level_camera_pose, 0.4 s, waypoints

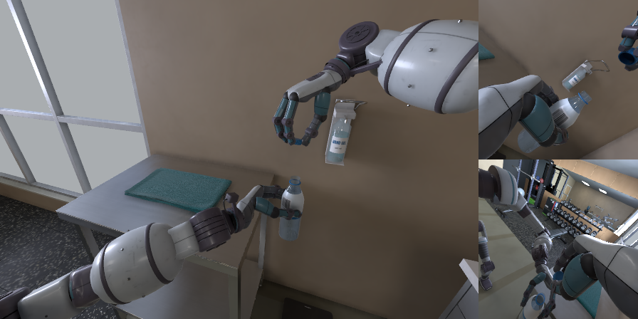R 145 178 488, -13 98 -14, -98 -15 -13, 20, tips 22 37 152, 30 76 154, 6 80 154. L 151 383 487, 98 17 0, 0 -1 -100, 52, tips 21 -20 153, 30 -92 154, 7 -93 154. Camera 565, 0 44 90, 100 0 0
R536544372487598486402485487020t500500500i500500500m500500500 L538596372598517500500499400052t500500500i500500500m500500500

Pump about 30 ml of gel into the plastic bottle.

R539537377477596486407482530006t502524492i499485495m501489496 L549594382598518511511499401038t502481497i500512498m500506498
